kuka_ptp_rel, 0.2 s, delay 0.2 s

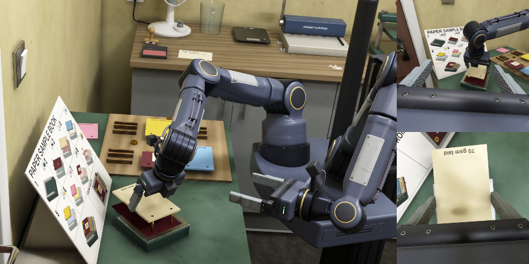R joints -20 78 45 56 -80 98 132, 545 66 88, 16 -41 -90, -93 -37 0, 99. L joints 52 11 0 116 72 84 33, 405 327 270, 69 -72 -7, -72 -68 -9, 110. Torso joints 535. Base. Camera 920 1366 966, -32 -84 -44, -95 31 9

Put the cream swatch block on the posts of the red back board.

R: PTP_REL {A1 0.13, A2 0.52, A3 -0.38, A4 0.29, A5 -0.09, A6 -0.68, A7 0.47}
R: GRIP(87.8)
